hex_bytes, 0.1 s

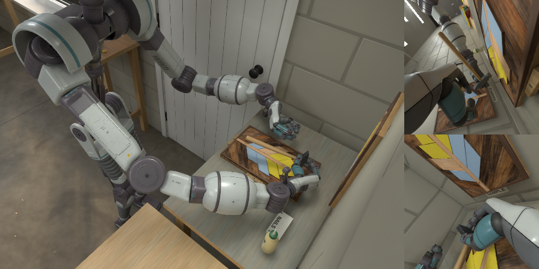R 434 934 738, 18 22 96, 96 16 -22, 15, tips 37 37 154, 33 73 154, 9 71 154. L 428 899 861, 81 12 -58, 56 15 82, 6, tips 24 -39 133, 26 -77 135, 9 -54 92. Base. Camera 1897, 2 73 69, 100 -3 0

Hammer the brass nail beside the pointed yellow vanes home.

85F7D67C4800800800FFF800800800800800800800800800800800800800800800F34800800800800800800800800800800800800
